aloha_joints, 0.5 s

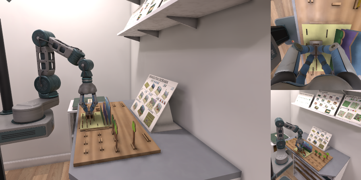R joints -52 84 -7 135 3 51 20, 375 -16 87, 0 -4 -100, 59 -81 3, 25, tips 0 -22 157, 22 0 157, 0 22 157, -22 0 157. Torso joints 571. Base. Camera 200 -1030 410, 42 88 -20, 90 -43 1
[-0.899, 1.460, -0.117, 2.354, 0.049, 0.886, 0.346, 0.16, 0.000, -0.022, 0.157, 0.022, 0.000, 0.157, 0.000, 0.022, 0.157, -0.022, 0.000, 0.157, 0.571, 0.000, 0.000, 0.000]

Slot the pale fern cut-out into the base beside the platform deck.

[-0.945, 1.415, -0.174, 2.305, 0.088, 0.989, 0.401, 0.15, 0.000, -0.023, 0.157, 0.023, 0.000, 0.157, 0.000, 0.023, 0.157, -0.022, 0.000, 0.157, 0.571, 0.000, 0.000, 0.000]
